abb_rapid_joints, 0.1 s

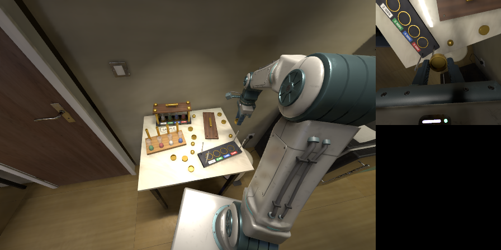R joints 0 17 0 106 0 58 -95, 521 3 210, 0 0 -100, 100 10 0, 35. Torso joints 503. Base. Head 13 48. Camera 1 167 693, 65 15 -74, 22 -98 0
MoveAbsJ [-0.5,16.6,-0.1,105.5,-0.2,57.9,-95.1], vmax, fine, tool0;
g_MoveTo 34.6;
Set_torso [503.2];
Set_base [0.0,0.0,0.0];
Set_head [12.6,47.9];

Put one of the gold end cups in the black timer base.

MoveAbsJ [2.5,12.4,2.8,111.8,-0.9,56.3,-113.1], vmax, fine, tool0;
g_MoveTo 30.8;
Set_base [0.2,0.0,0.0];
